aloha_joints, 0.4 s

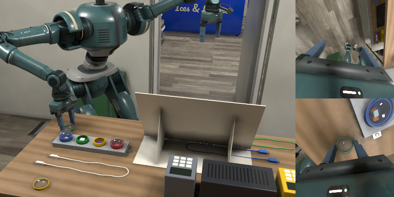R joints 69 96 -96 125 -107 59 14, 309 -402 799, 14 4 -99, 33 -94 1, 55. L joints 126 45 -113 81 -66 98 -147, 500 290 1095, 0 0 -100, 0 -100 0, 110. Torso joints 347. Base. Camera 1387 -963 1492, -65 62 -43, 69 73 1
[2.206, 0.787, -1.969, 1.422, -1.152, 1.709, -2.565, 1.00, 1.207, 1.679, -1.671, 2.186, -1.861, 1.035, 0.239, 0.50, 0.347, 0.000, 0.000, 0.000]

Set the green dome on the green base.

[2.206, 0.787, -1.969, 1.422, -1.152, 1.709, -2.565, 1.00, 1.207, 1.679, -1.671, 2.186, -1.861, 1.035, 0.239, 0.43, 0.347, 0.000, 0.000, 0.000]
